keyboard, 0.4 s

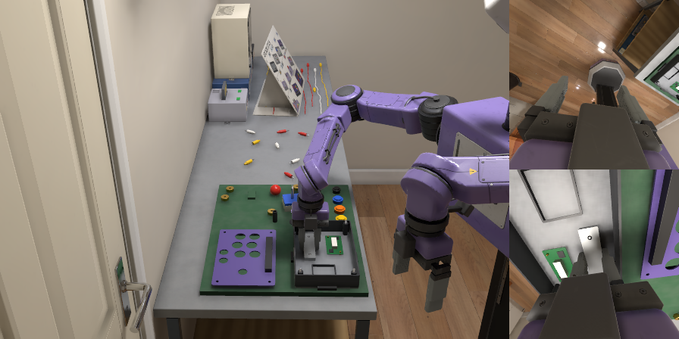R 125 946 1267, 0 100 0, -100 0 4, 29. L 266 675 780, 0 100 0, -32 0 95, 94. Base. Camera 982, -1 49 87, 100 2 0

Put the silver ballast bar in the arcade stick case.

R> f4 x29
